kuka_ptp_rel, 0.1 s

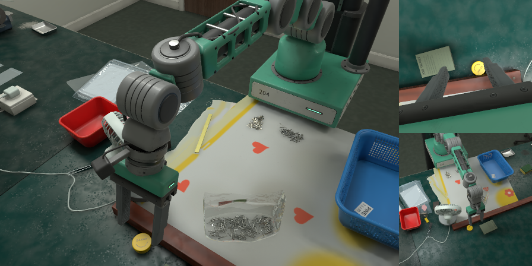R joints 3 57 3 38 -4 66 -2, 789 -27 132, 28 1 -96, 4 -100 0, 70. Torso joints 440. Camera 995 249 681, -60 -41 -69, -56 83 -1

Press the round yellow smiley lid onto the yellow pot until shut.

END
